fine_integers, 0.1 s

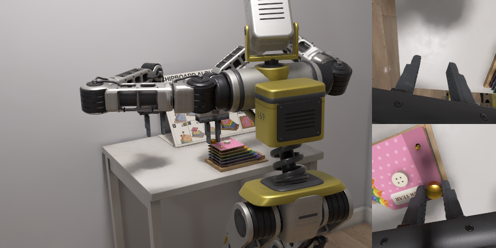R 305 94 92, 0 0 -100, -3 100 0, 24. L 324 296 144, 1 0 -100, 0 -100 0, 40. Base. Camera -1269 672 653, 92 -28 -29, -31 -95 -5
30537,9443,9178,-509,31398,-19,2408,32381,29629,14397,-31394,-8,-94,4021,0,0,0

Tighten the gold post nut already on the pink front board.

30356,9528,9178,5762,30872,-23,0,32362,29651,14393,-31399,-8,-97,4021,-19,2,0
